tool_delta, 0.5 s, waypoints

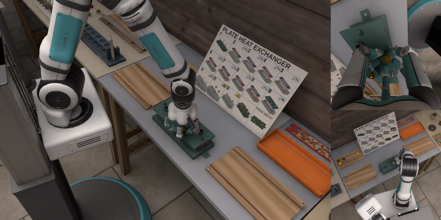R 77 798 695, 5 99 13, -86 -2 52, 31, tips 0 -24 146, 23 -8 147, 14 19 146, -14 19 146, -23 -8 147. Base. Camera 886, 1 71 70, 100 -2 0

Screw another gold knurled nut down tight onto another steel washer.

R500500504499501485491t500505500i493503498m497495499r505493499l507502498 B500500500
